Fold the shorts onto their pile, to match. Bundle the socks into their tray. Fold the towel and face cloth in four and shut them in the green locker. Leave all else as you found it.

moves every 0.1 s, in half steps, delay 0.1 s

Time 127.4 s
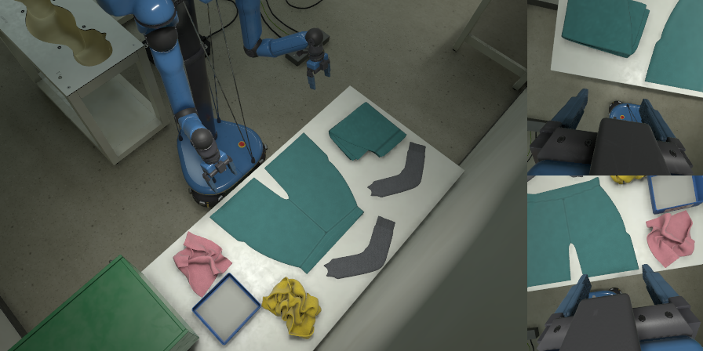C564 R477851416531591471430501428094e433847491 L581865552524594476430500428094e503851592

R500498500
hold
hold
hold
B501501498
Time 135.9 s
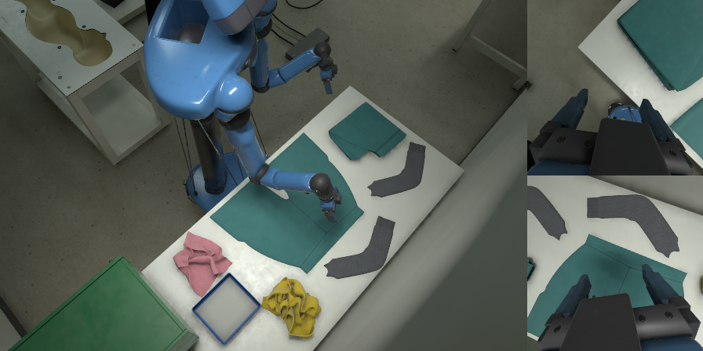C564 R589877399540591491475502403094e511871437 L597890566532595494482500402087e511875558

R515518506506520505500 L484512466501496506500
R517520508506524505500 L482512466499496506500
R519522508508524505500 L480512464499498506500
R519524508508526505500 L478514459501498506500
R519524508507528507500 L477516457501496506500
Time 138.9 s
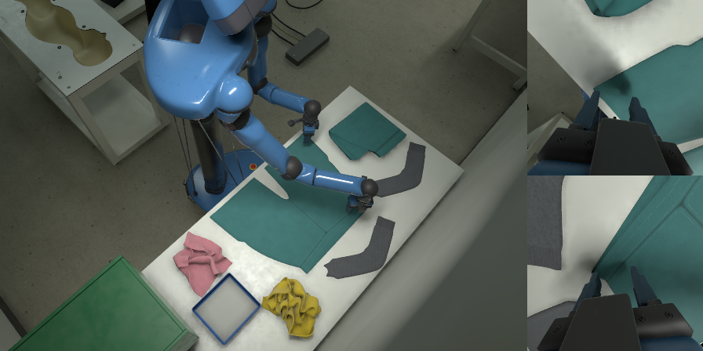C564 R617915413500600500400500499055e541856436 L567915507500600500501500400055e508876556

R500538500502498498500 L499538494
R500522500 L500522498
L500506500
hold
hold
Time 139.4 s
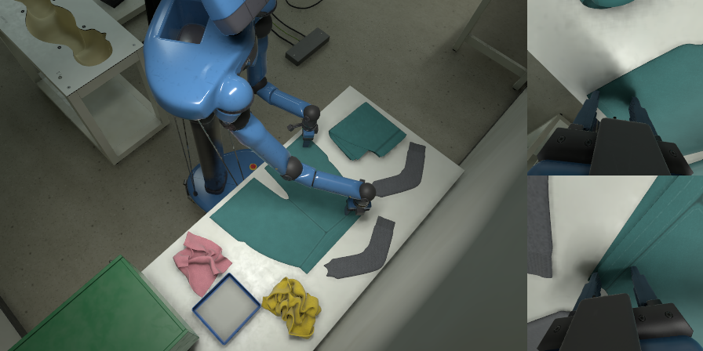C564 R617920413500600501400500498055e541856435 L567920506500600500501500400055e507876557

R500500500
R500504500 L500502500
R500504500
R500504500 L498502500
R500506500 L498502500
R500506500 L500504500
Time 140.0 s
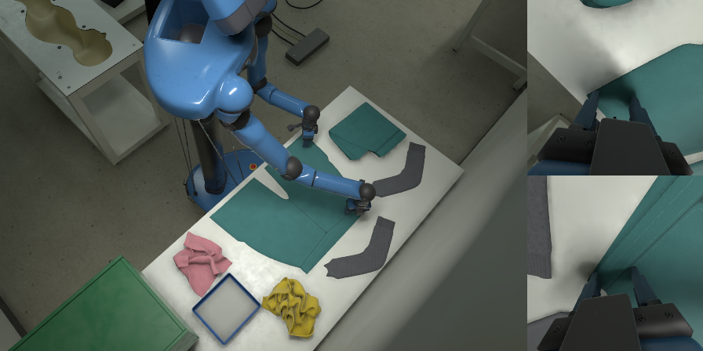C564 R617921413500600501400500498055e541855435 L567921506500600500501500400055e507876557

R498506500 L500504500
R498506500 L500504500
L500506500
R500506500 L500506500
L500504500
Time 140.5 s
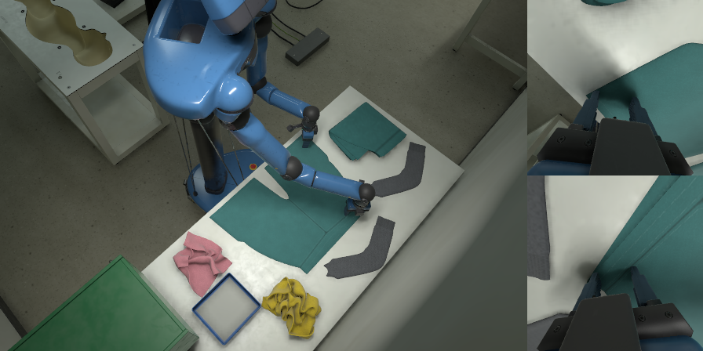C564 R617922413501600501400501498055e541855435 L567922506500600500501500400055e507876557

L500506500
hold
hold
R498506500500500500493 L500504500500500500493
hold
hold
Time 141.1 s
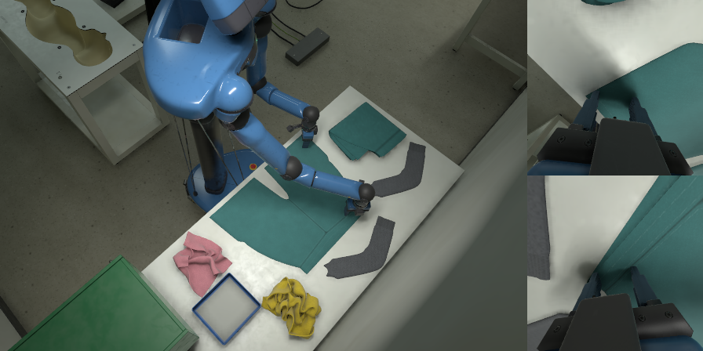C564 R617922413501600500400501498048e541856435 L567922506500600500501500400049e507876557

hold
hold
L500506502
R498508500500500502493 L500506500500500500493
R496508500 L500506496
R494506501500500500492 L501506494500500500492
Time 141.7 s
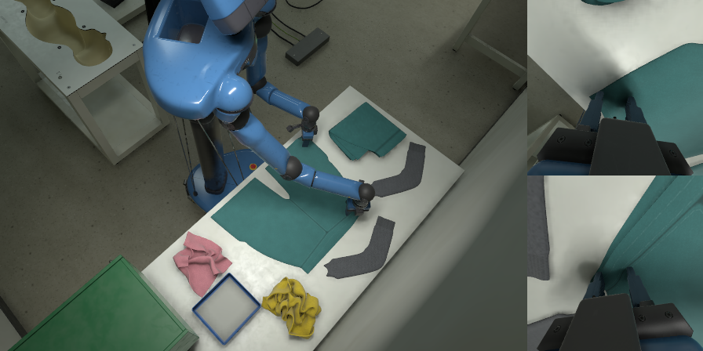C564 R617922413501600500400501498036e541856435 L567922505501600500501500400036e507876557

R492506501 L501504494
R492508499500500502493 L501504494500500502493
R490508499 L501506492
R492508499500500502492 L499504492500500500492
R492508499 L499504492
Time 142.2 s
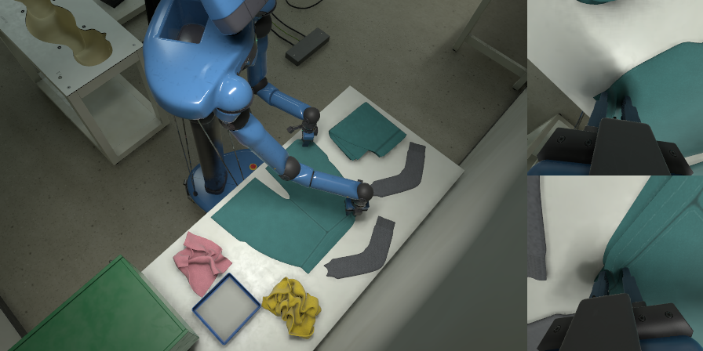C564 R615922413501600500400501498021e539857436 L567922504500600500501500400020e508876556

R492508499502500500493 L501506494500500500493
R490508499 L501506492
R490508499500500502494 L501504492500500500495
R490508499 L501504494
R492508499 L501506494500500500495
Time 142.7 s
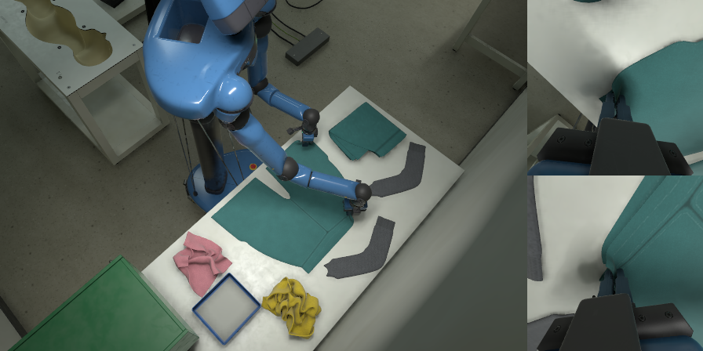C564 R614922413501600500400501498008e537858436 L567922502500600500501500400008e509876555

R490508499 L501506492
R490508499 L499504492
R490508501 L499504492
L501506494
R494508499
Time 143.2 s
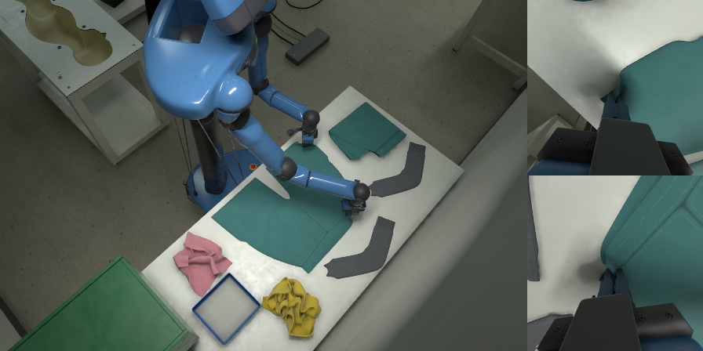C564 R612922413501600500400501498008e536859436 L567922501500600500501500400004e510875555

hold
hold
R496500500499494492500 L500492498496506496500
R494492499500488482500 L498476498493512489500
R494482497498488478495 L496464498490514485500
R494476497499486476500 L494456495490514485500
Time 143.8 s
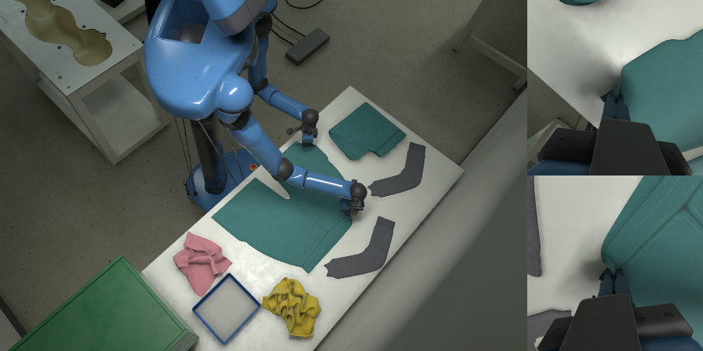C564 R612921412510600500401510492008e528864438 L567919500506600496495496400004e506876558

R492472497499486476500 L492454495492514485500
R492472495498486478500 L491452491492514485500
R493474493498486478500 L489452489489514487500
R493474491498486478500 L486450484489514487500
R489474489496486477500 L480450480492516485500
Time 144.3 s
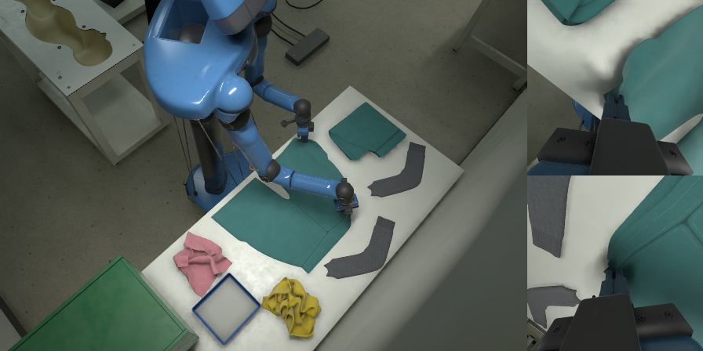C564 R609912411533594502408533478005e517869439 L564904497520597484479488403004e502875562

R487474489496486477500 L478450477492514485500
R483474486499486476500 L475452475489514487500
R482476484499486476500 L469454470489514487500
R480478482498486478500 L466454466492514485500
R482480482498488480500 L466458466491514487500
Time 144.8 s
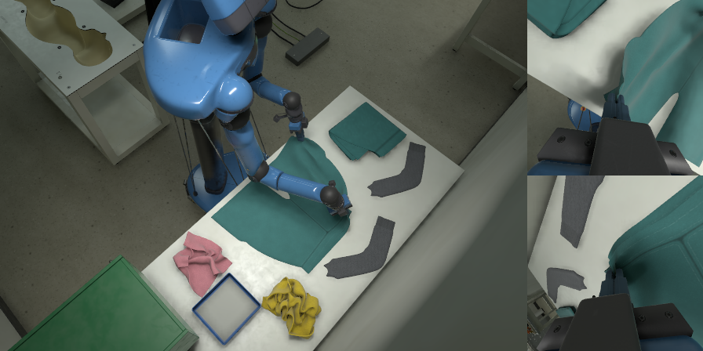C564 R605905407553585506421551465005e505873441 L556890490530591472464484408004e502875565

R489488487500494486500 L478474477495510493500
R496496496
hold
hold
hold
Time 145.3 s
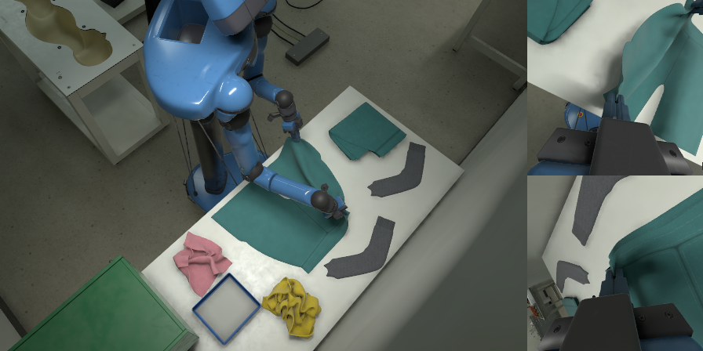C564 R603904405557582507425556463005e503873442 L554887487532590469460483410004e502875565

hold
hold
hold
hold
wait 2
L502500502 B500499500
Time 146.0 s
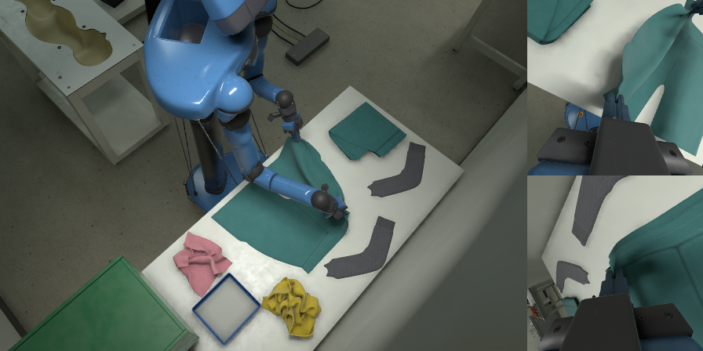C564 R603904405557582507425556463005e503873442 L554887487532590469460483410004e502875565

R502500502 B499498500
R504500504 L502500502 B498498500
R504498504 L504498504 B498498500
R506498505 L505498507 B498497500
R507500507 L505500507 B498496500
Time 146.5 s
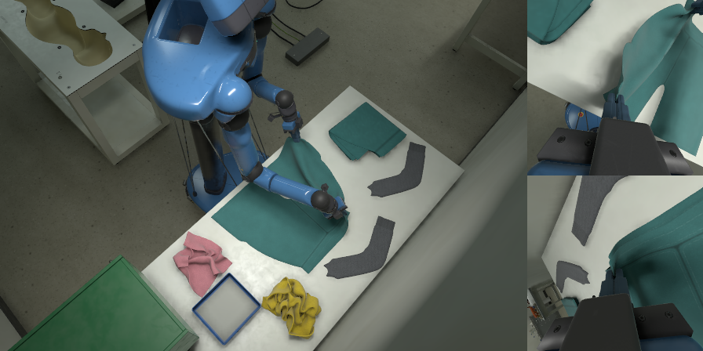C564 R603904405557582507425556463005e502873441 L554887487532590469460483410004e501875565

R507500507500498500500 L507500507 B498495500
R507500507 L507498509 B497495500
R509500509 L507498509 B496495500
R509500511 L509500511 B496494500
R509498513 L511500513 B496493500
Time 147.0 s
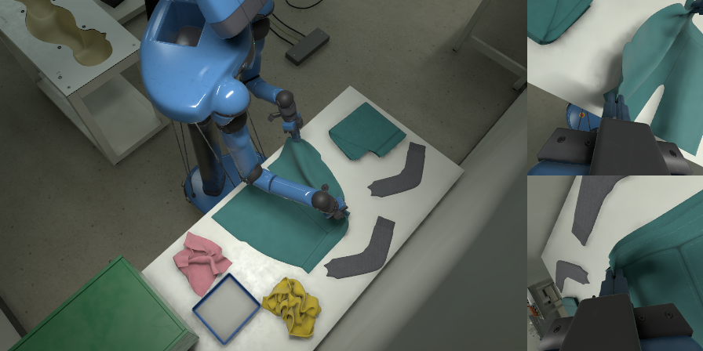C564 R603904405557582508426556463005e501873438 L554887487532590469460483410004e497875563

R511498513 L511500513 B496493500
R513500511 L513500511 B495492500
R515500512 L515498514 B495491500
R515498514 L515498514 B495491500
R514498516 L512500515 B494491500
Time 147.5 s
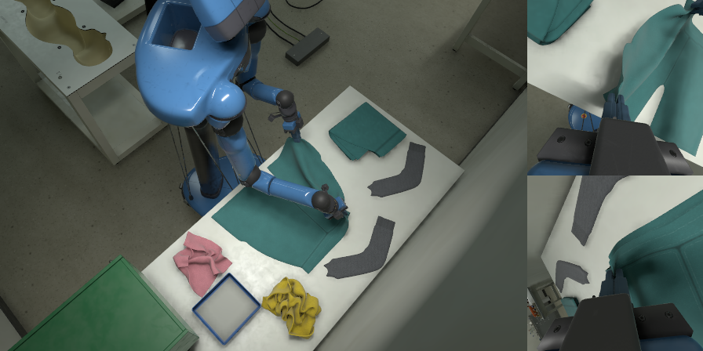C564 R604904405557582508426556463005e500873434 L554887486532590469460483410004e493875559

R516498518 L514500518 B494491500
R516498518 L516498518 B494490500
R516500518 L518498518 B493489500
R518500518 L518500518 B493489500
R518498516 L516500518 B493489500
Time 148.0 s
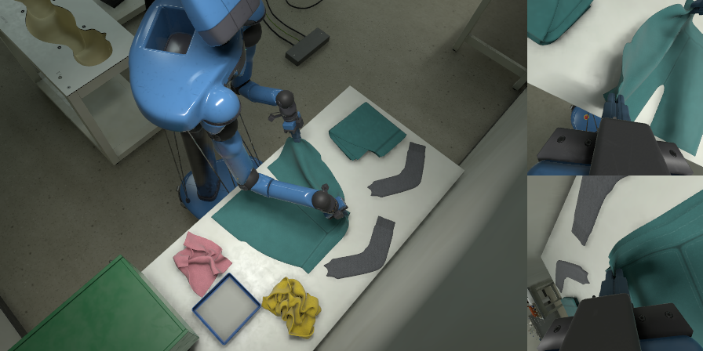C564 R604904405557582508426556463005e498872430 L554887487532590469460483410004e487875554

R518498518 L518500520 B493488500
R520500522 L520500520 B492488500
R520500522 L520498520 B492488500
R520498522 L520498522 B492487500
R520498520 L520498522 B492487500
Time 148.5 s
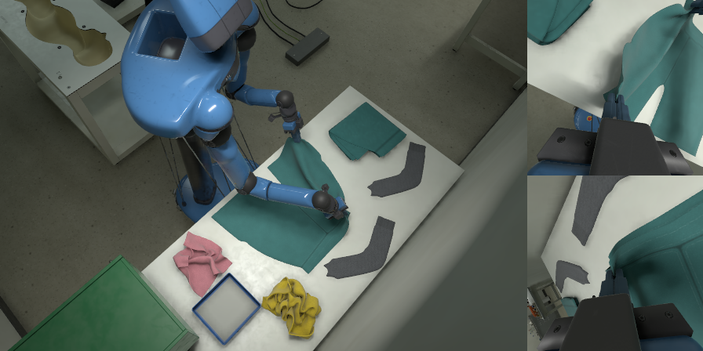C564 R604904405557582508426555463005e496871425 L554887486532590469460483410004e480875546

R522498521 L522500523 B492487500
R522498523 L522500523 B492486500
R521500525 L522500523 B492486500
R524500523 L522500523 B491486500
R524498523 L523498525 B491486500
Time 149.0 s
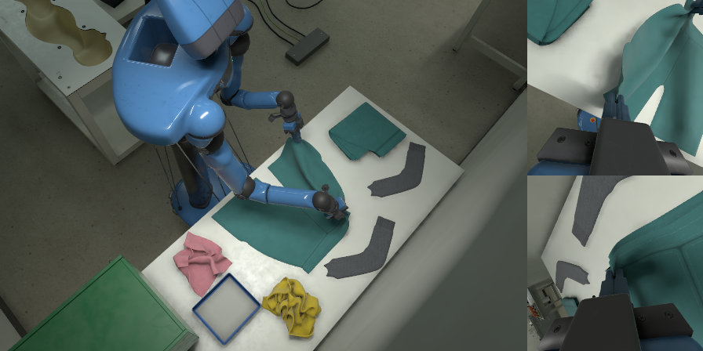C564 R604904405557582508426555463005e494870419 L555887486532590469460483410004e475875537

R521498525 L523498525 B491486500
R523498525 L523498525 B491486500
R523500525 L523500525 B491485500
R524500523 L523500525 B491485500
R524498523 L523498525 B491486500
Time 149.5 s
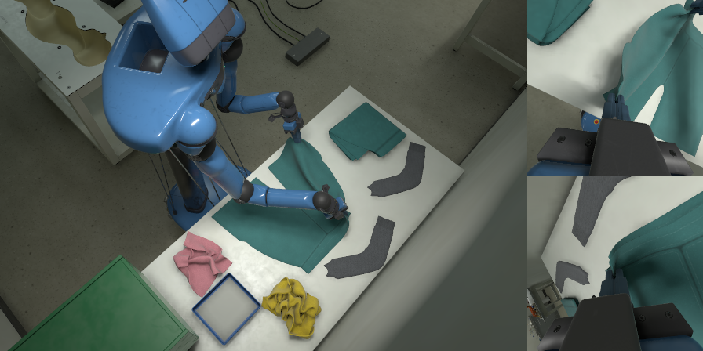C564 R604904405557582508426556463005e493868414 L555887486532590469460483410004e471875528

R523498525 L523498525 B491486500
R523498527 L523500527 B491485500
R523498525 L521500525 B491485500
R523498525 L522498523 B491485500
R524500523 L523498525 B491486500
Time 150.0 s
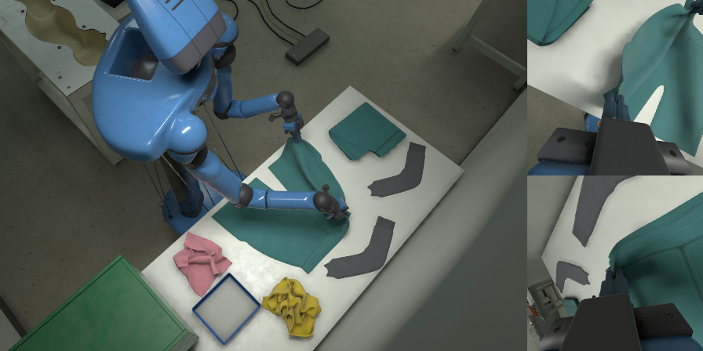C564 R604904405557582508426556463005e492866408 L555887486532589469460483410004e469876519

R524498523 L523500525 B491486500
R521498525 L523500525 B491486499
R521498525 L521500525 B492486500
R522500523 L522498523 B492486500
R524498523 L522498523 B491486500
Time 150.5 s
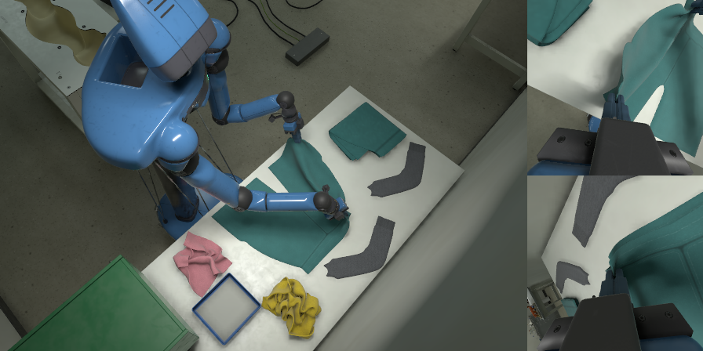C564 R605904404557582508425555463005e491862404 L555887486532589469460483410004e468876511

R522500521 L522500523 B491487500
R520498522 L520498522 B492487500
R520498522 L520498522 B492487500
R520498520 L520500520 B492487500
R520498520 L520500520 B493488500
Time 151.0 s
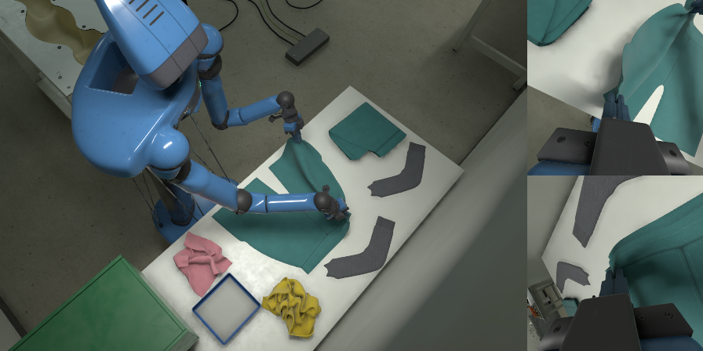C564 R604904404557582508426556463005e491859400 L555887485532590469460483410004e467875505

R520498520 L520500520 B493488500
R518498518 L518500520 B493489500
R516500518 L518498520 B493489500
R516498518 L516498518 B493489500
R516498518 L514498518 B494490500
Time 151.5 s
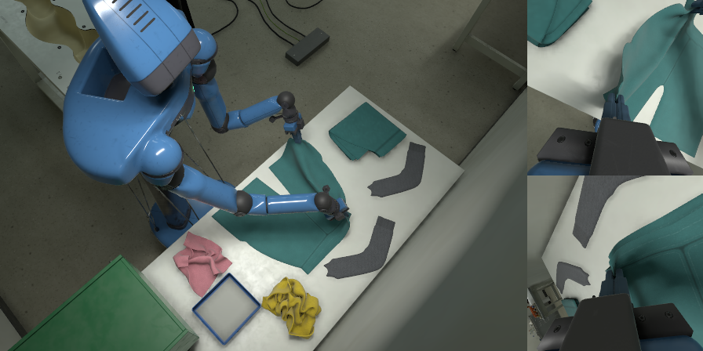C564 R605904404557582508425555463005e491855396 L555887485532590469460483410004e467875501

R516498516 L514498516 B494490500
R514500516 L516500516 B494491500
R514500516 L514500516 B494491500
R513498513 L513498513 B495492500
R513498513 L513498513 B495492500
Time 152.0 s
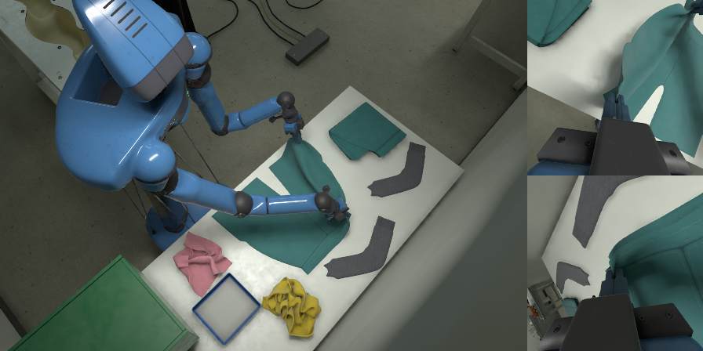C564 R605904404557582508425555463005e491851394 L555887485532590469460483410004e467874497

R513498511 L511500513 B496493500
R511500511 L509500511 B496493500
R509498509 L509498509 B496494500
R509498509 L509498509 B496494500
R507498509 L507500511 B497495500
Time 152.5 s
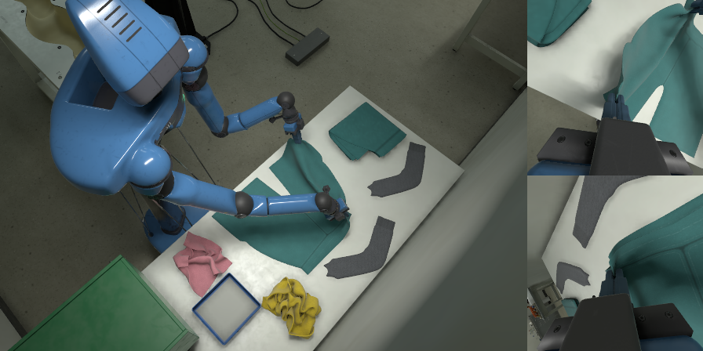C564 R605904404557582508426556463005e492847392 L555887485532590469460483410004e467873495

R507498509 L507500509 B497495500
R505500507 L507498507 B498496499
R506500505 L506498505 B498497500
R504500504 L504500504 B498498500
R504498504 L502500504 B499498500
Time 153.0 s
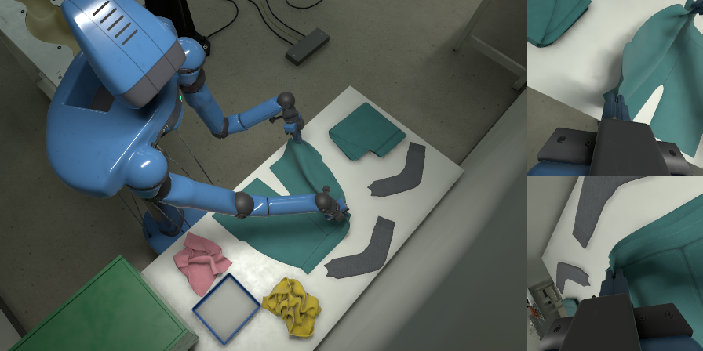C564 R605904404557582508425556463005e492845391 L555887485532590469460483410004e467873494

R502496502 L502498502 B500498500
R502498502 L502498502
hold
hold
hold
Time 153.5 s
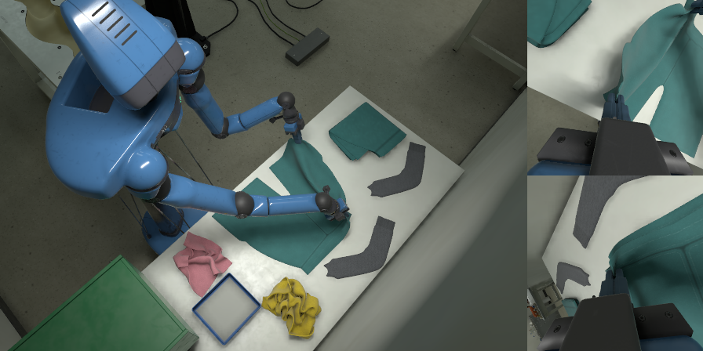C564 R605904404557582508426556463005e492845391 L556887485532590469460483410004e467873493

hold
hold
hold
hold
hold
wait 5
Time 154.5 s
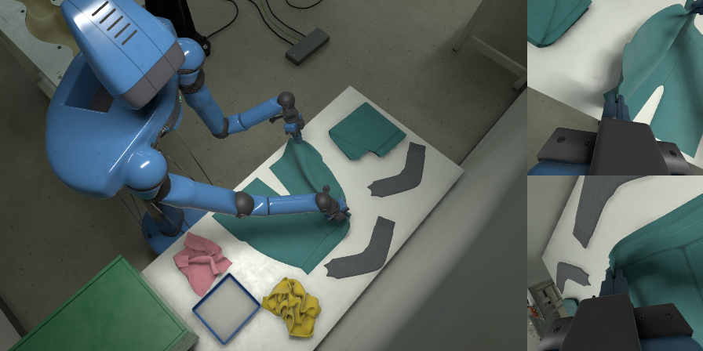C564 R605904404557582508426556463005e492845391 L556887485532590469460483410004e467873493

hold
R489490491496494502500 L482482482497508494500
R480480482492488503500 L464466466494514485500
R476476477490486503500 L452462458492516483500
R472478477490484503500 L451464454490516485500
R473482475490484503500 L451468452490516485500
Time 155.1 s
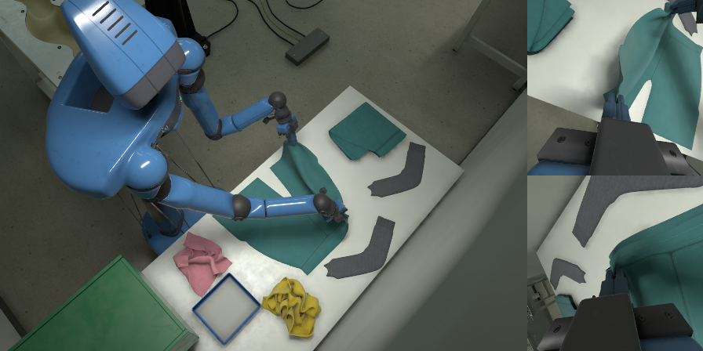C564 R600899399554584508429551452005e488849389 L546880476538583460448483416004e458875492

R475486473490486503500 L451474452490518485500
R475488473489486505500 L451478450489518489500
R473488475489486505500 L449480448487518492500
R471490473492486503500 L447482448484520498500
R471492471492486503500 L445486448481522504500
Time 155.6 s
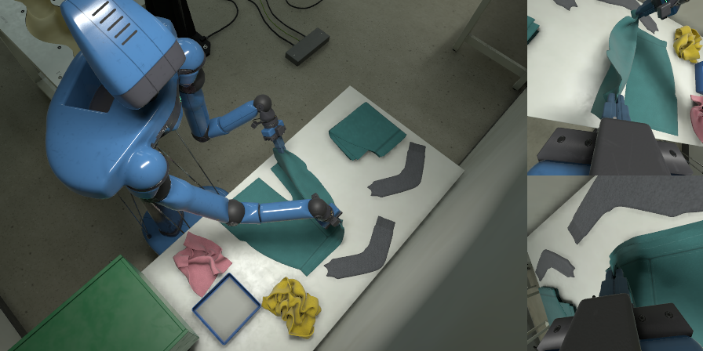C564 R591896391550586507435543437005e483854386 L531873461535574442432478430004e445876490

R471494471489486505500 L443490447479522508500
R471496471489484505500 L443494447481522508500
R471498473491484505500 L443498447487520507500
R471502473495484506500 L446502446494518503500
R471502471497484506500 L446506446496516502500
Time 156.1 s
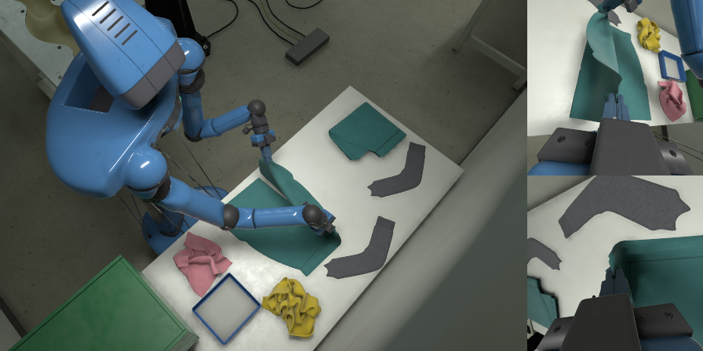C564 R584895384546589508443535426005e479858382 L517873447521568429422467446004e437875490

R471504471497482506500 L445508448496516502500
R471506473495482506500 L445512450498518502500
R473506475495484506500 L447516450502518502500
R473510473495484506500 L449520452506518503500
R473512475495482506500 L451524452508518503500
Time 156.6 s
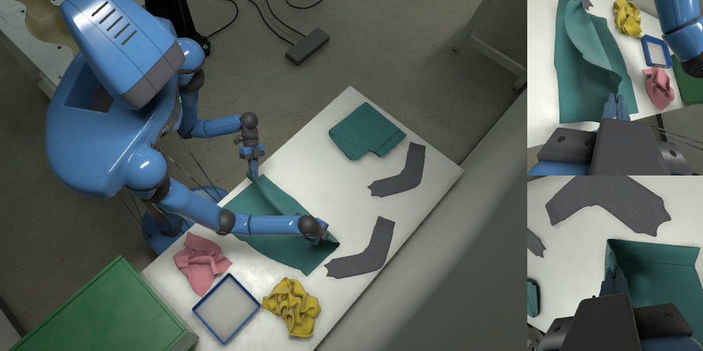C564 R575898375539592512456529415005e475860378 L501877431507569428415466460004e430874494

R475514475497482508500 L451528454510518503500
R477514475497484506500 L453530456510518503500
R476516477495484506500 L456534459510518503500
R476518479495484506500 L458536461510518501500
R478520481498484504500 L460538463508516497500
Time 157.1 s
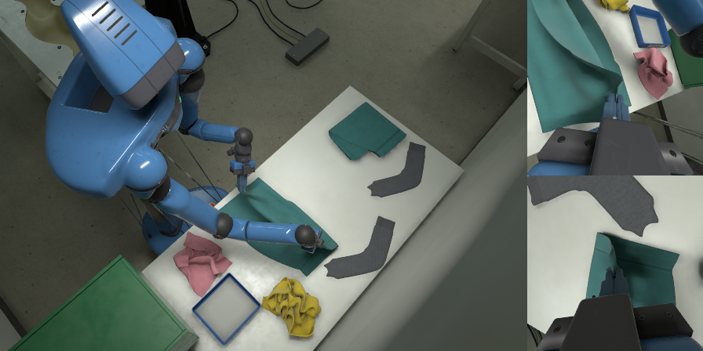C564 R569902369531594514468525408005e473861375 L489887419494576435409468472004e431874499

R480522482500486502500 L462540466509516493500
R482522482502486500500 L465544468509514491500
R484522484502486500500 L469546470507514491500
R485524486500488500500 L473548475507514491500
R487526489500488500500 L474550479509514491500
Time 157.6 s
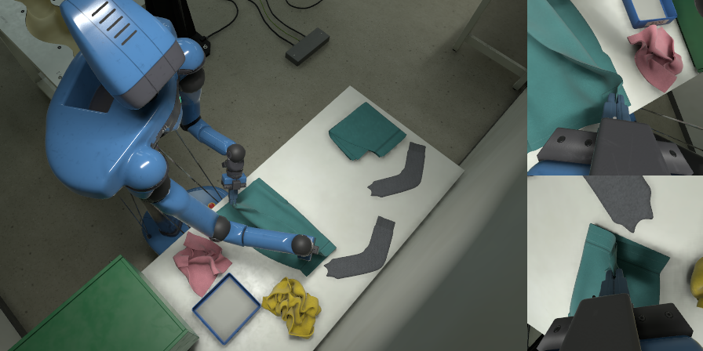C564 R564908365529594519479525406005e470862373 L480898412492581441404477481004e433874503

R487526489502486502500 L478552481509514491500
R489524491502488502500 L482548484507512493500
R494514495500492500500 L489528491504508496500
L496508500
hold
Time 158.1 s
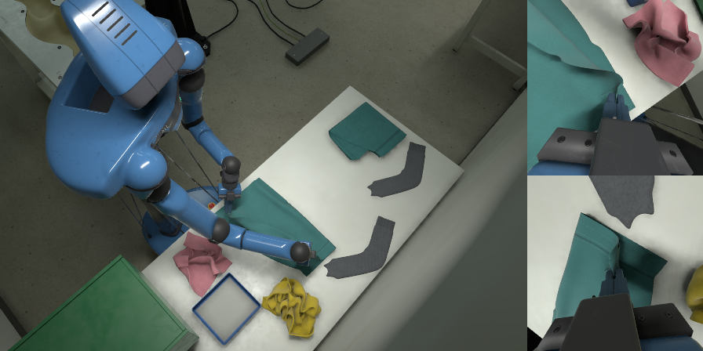C564 R562914363526594522487526404005e470862372 L477908408492584447402483489004e435874503

L500500502
hold
hold
hold
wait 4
R498506496500496500500 L500512500502504496500
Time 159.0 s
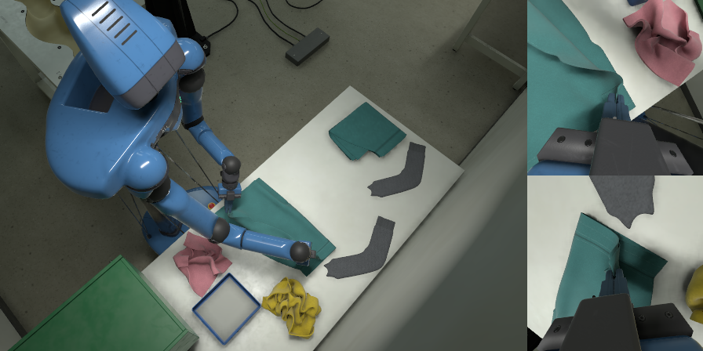C564 R562914363526594522487526404005e470862372 L477908408492584447402484489004e435874503

R497514494500492500500 L502526502505508494500
R495518493502492500500 L504532502505508494500
R495518491502492500500 L506530503505508494500
R495516491500492500500 L504530500505510492500
R497516494500492500500 L504530502505508492500
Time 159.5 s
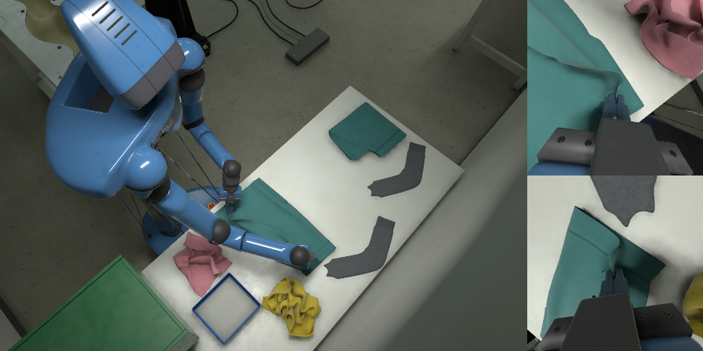C564 R561918361524594525494527404005e471862370 L478916409493587451401489496004e436874502

L502518502
R498502498 L500506500502502500500
R498502500
hold
hold
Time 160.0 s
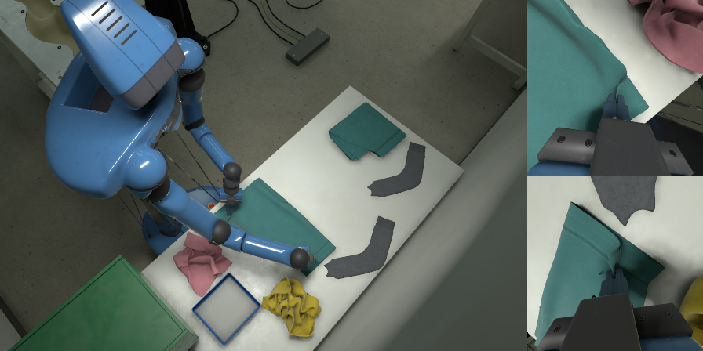C564 R561919361524594525496527404005e471861370 L478918409493588452400491498004e437874502

hold
R500500500
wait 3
R500502500500498500510 L500502502500500500511
R500502500500498500525 L500502502500500500526
R500502496 L496502502
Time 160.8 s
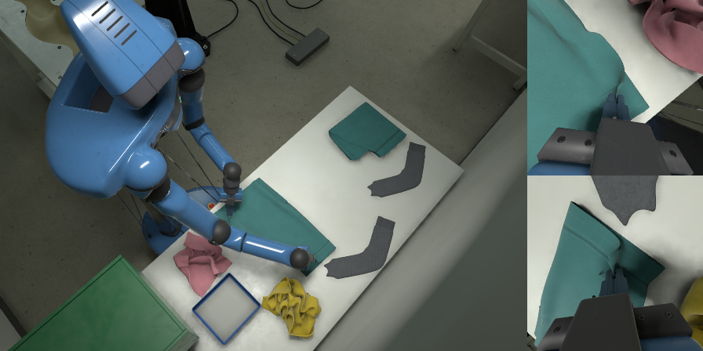C564 R561919361523594526496527404012e471861370 L478918409493588452400491498004e436874502

R499502492498500500528 L492502501500500500536
R498500486 L486502498
R494502479 L480500496
R495502473 L475500493
R495500469 L471500493
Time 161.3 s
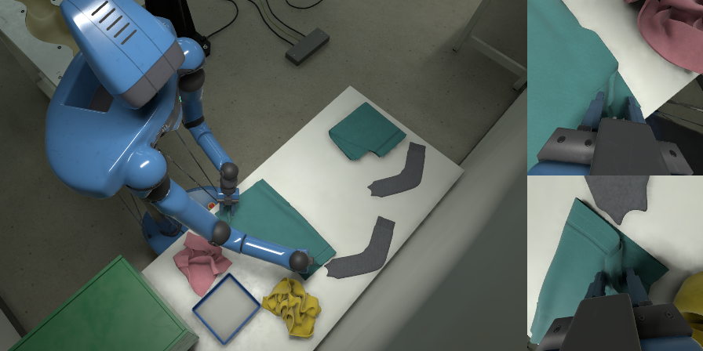C564 R560919356523594525496526404040e471861368 L473919408493588452400491498040e436874504

R494498465 L467498492
R494496463 L465496492
R494490465 L467490492
R493482469 L469482492
R495466475 L474466495
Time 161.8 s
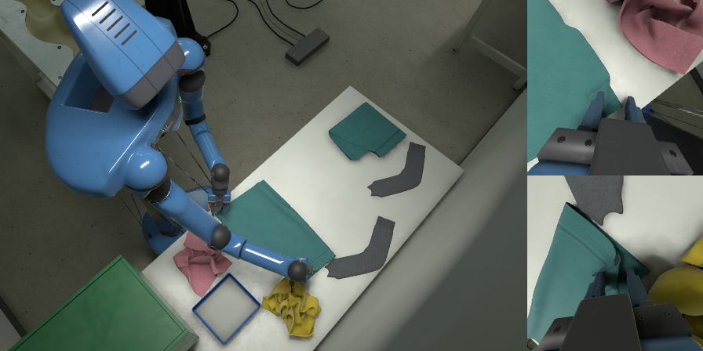C564 R558917347523594525496527404040e471860364 L464916406493588452400491498040e438874507

R498456482 L482456498
R499468492 L490468499
hold
hold
hold
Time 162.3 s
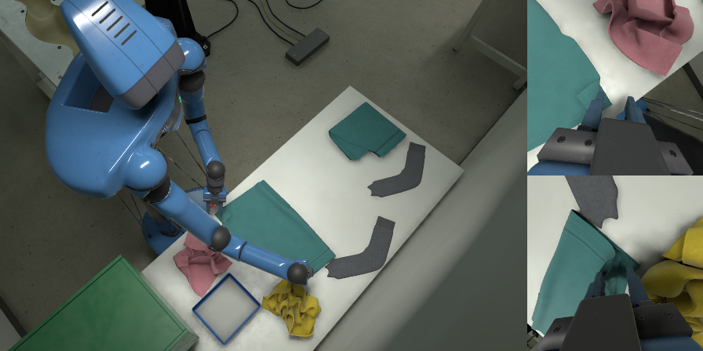C564 R558911345523594525496526404040e471860363 L462910406493588452400491498040e438874507

hold
R500492500e502490498 L500492500e500492498
R500478500e502478498 L500478500e500480498
R498464500e500466498 L500464500e500466498
R498454500e500460498 L500454500e502460498
